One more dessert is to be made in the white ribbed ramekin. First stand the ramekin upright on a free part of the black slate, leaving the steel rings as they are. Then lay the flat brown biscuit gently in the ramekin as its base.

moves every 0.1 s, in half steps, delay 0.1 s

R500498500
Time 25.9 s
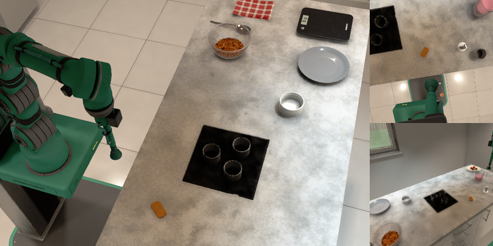C553 R443769423500600500469500405040e368720477

R512504510
R531512523500498498500
R550520539499496496500
R567526552501494494500
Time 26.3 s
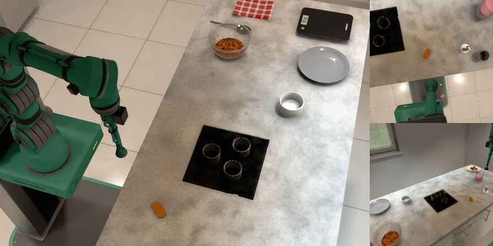C553 R448771426501600500470500405040e369720477

R576530559500492492500
R579532562500492490500
R579530562500492490500
R579530560500492490500
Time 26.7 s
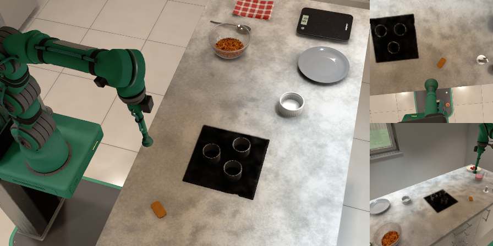C553 R465778440506600499475501403040e373721477

R579530560500492488500
R579530562502490487500
R579530562502490487500
R579530560499490486500
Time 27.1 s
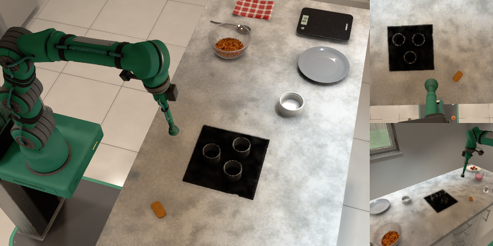C553 R483785454513599500482502402040e379722478

R577530561499490486500
R577530561502490487500
R579530560502488487500
R579532560499488486500
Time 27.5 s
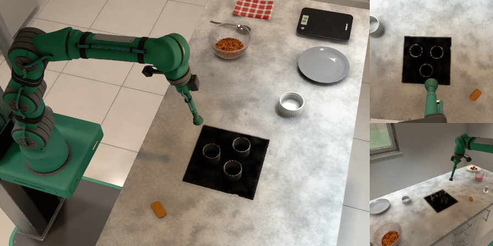C553 R500793468522598501490503401040e387724480

R577532561499490486500
R579528560501490485500
R579530560501488485500
R579530560500488488500
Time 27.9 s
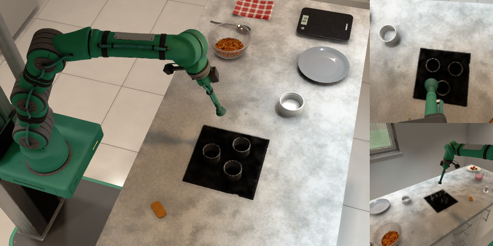C553 R518800482530595502499503400040e397728483

R577530561500490488500
R579530560502490487500
R579528560502490487500
R579530560500492488500
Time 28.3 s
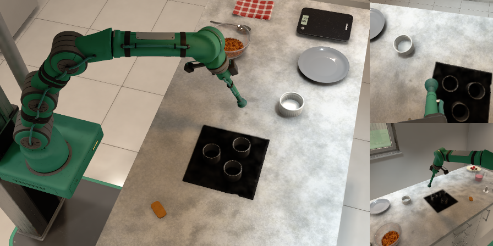C553 R536807496537593505507502400040e410735486

R577530561500492488500
R577530561500492488500
R577532561500492488500
R578536558500492490500
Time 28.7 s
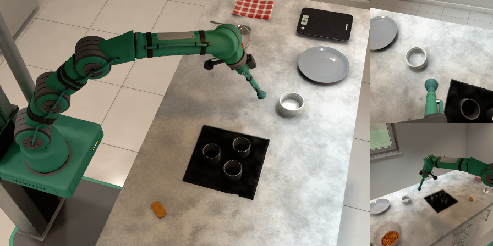C553 R554815510544590506513501401040e423745492

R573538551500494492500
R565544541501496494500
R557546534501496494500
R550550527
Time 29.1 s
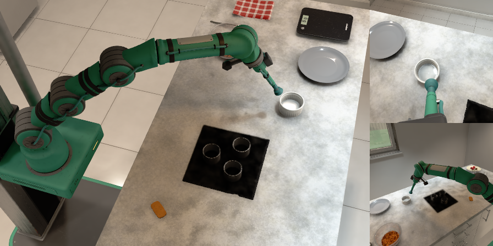C553 R570825521547588508517500402040e438762498

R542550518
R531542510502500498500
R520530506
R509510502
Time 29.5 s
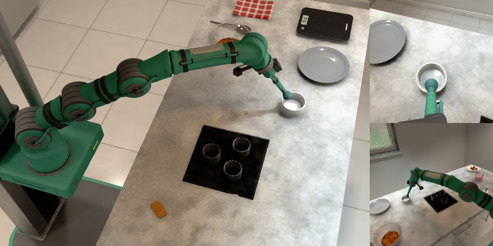C553 R578836525548588509518500402040e447778501

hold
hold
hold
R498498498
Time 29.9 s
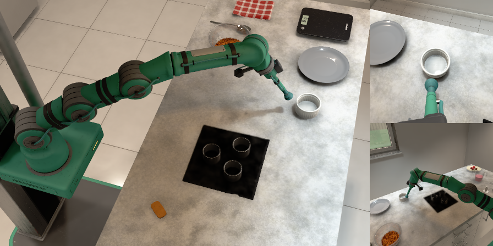C553 R579837525548587509518500402040e448781501

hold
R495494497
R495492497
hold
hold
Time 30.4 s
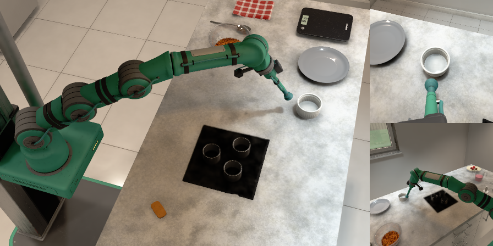C553 R579837525548587509518500402040e448780501

hold
R524498497502502491500
R550502494504502481500
R564508494505502473500
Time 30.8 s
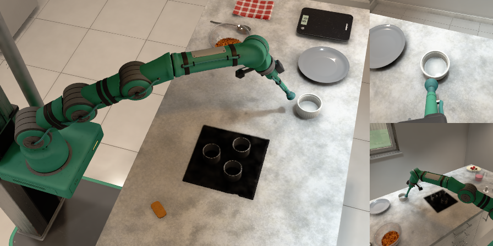C553 R583837525552585509517500402040e449782501

R570504493504502469500
R562522494503502475500
R550540494503502485500
R530546496
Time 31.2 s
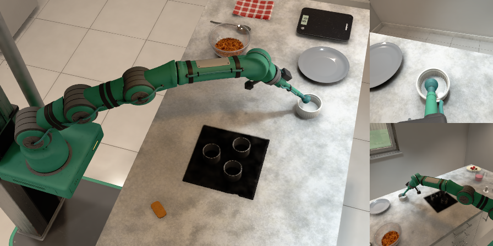C553 R597842524566574511516500401040e450787500

R512540498
R502528502
R500520500
R500510500
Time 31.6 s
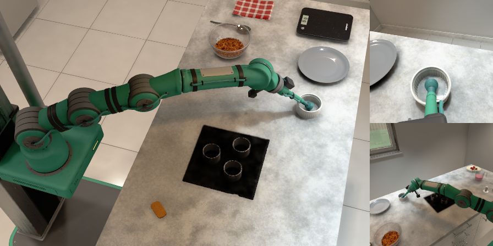C553 R600851524568573511516500401040e453796500

hold
hold
hold
hold
R489498498
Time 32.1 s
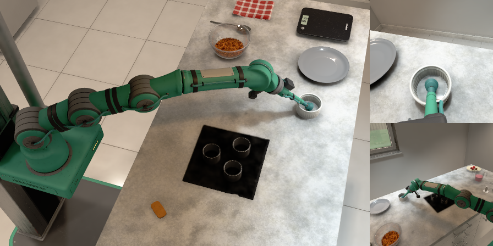C553 R600852524568573511516500401040e453797500

R483498497498500502500
R477498494499500506500
R473502495500500508500
R466502492498500511500
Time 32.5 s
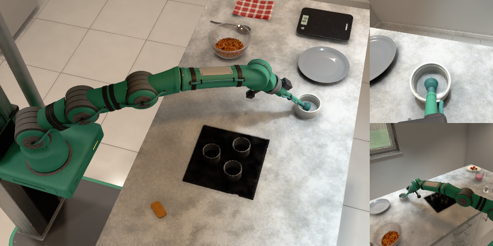C553 R597852523566575511516500401040e452792499

R462500493498500513500
R462502493497500515500
R462504493497500517500
R462504495497500517500
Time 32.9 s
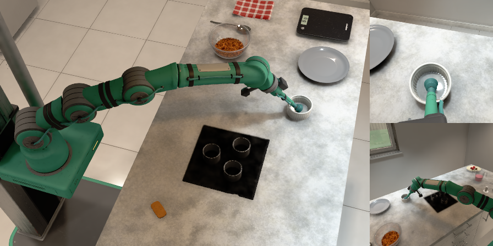C553 R589853522558581509516500401040e450786499

R462502493497500517500
R460504493498500519500
R460504491498500519500
R462504491497500517500
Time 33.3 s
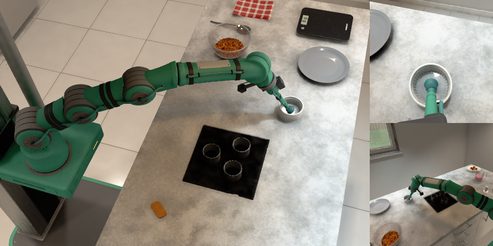C553 R581853521546588507516500401040e450787499

R462504493497500517500
R462504493497500517500
R462504493499500515500
R460504493499500515500
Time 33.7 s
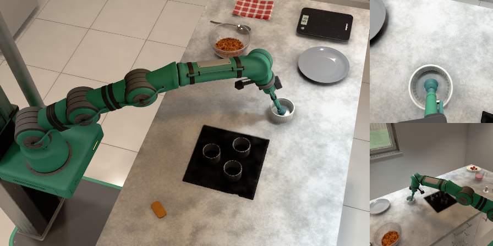C553 R573854519535593506516500401040e452789499

R462504493497500515500
R466504494498500513500
R468506494498500511500
R475502495499500506500
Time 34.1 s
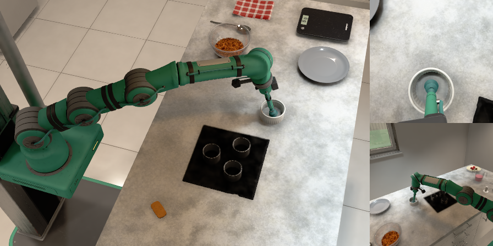C553 R566855518526597504516500401040e451789499

R481504498499500504500
hold
R496500499500500502500
hold
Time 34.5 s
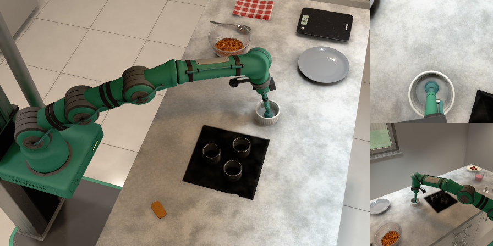C553 R563856518522597503516500401040e450786499

R500500498
R500498498500500498460
hold
hold
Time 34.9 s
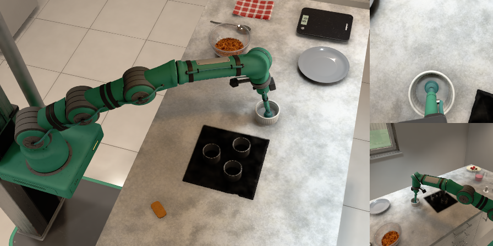C553 R563855518522597504516500401040e451786499

hold
hold
hold
hold
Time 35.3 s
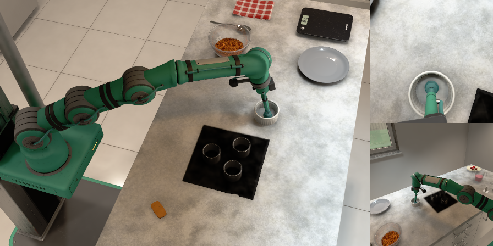C553 R562856517522598503516500401000e451787499

hold
hold
R506480499
R504456497501500496500
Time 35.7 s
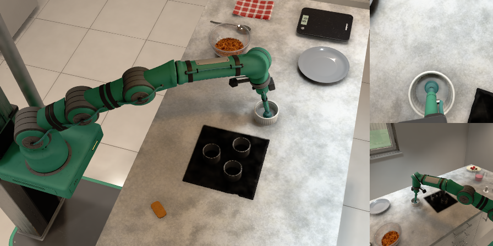C553 R562855517522598503516500401000e451787499

R493430495
R480418490500502498500
R471438485500504500500
R464462484
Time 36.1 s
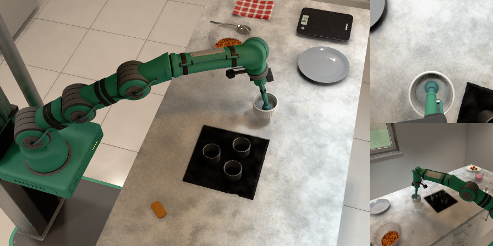C553 R559841516523597503515500401000e448779499

R462476483500502502500
R462476481
R455484478500502500500
R446492476500504500500
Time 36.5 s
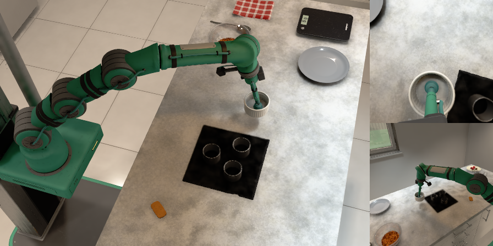C553 R550836512522597503513500401000e439763496

R440496473500504500500
R433496468500504500500
R426496463500504500500
R419500463500504500500
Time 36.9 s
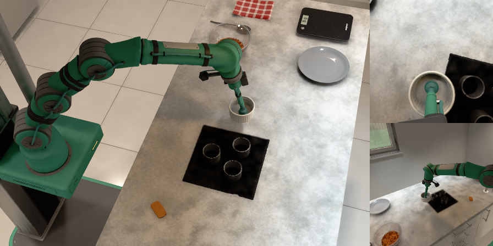C553 R534835504523597503510500400000e422744492

R415502461500504502500
R419506463498504502500
R431510468
R451516477500502500500
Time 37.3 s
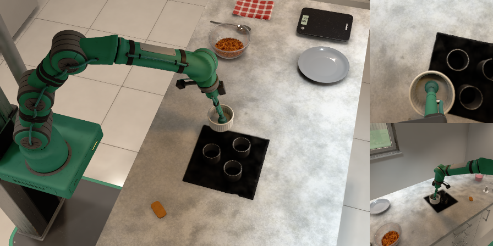C553 R518836497523597502508500400000e410736489

R471522485500502500500
R486518492
R497508496
hold
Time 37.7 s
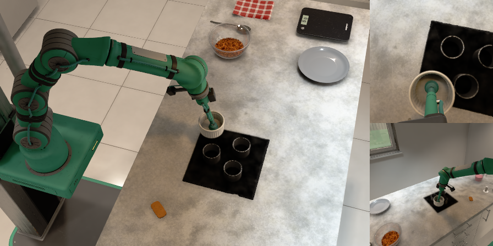C553 R511840495523597501507500400000e404733487

R502498500
hold
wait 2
R506500501
hold
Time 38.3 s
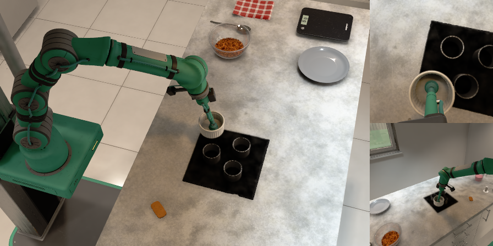C553 R511840495523597501507500400000e404733487

hold
hold
hold
R500516498
R498532500
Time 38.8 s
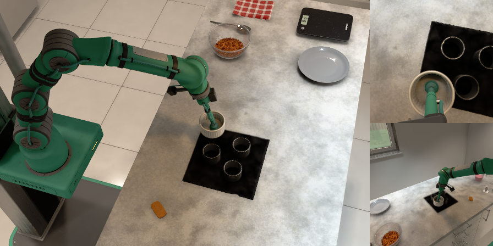C553 R512841495523597501507500400000e405733487

R498538500
R500538500
R500536498
R500528498
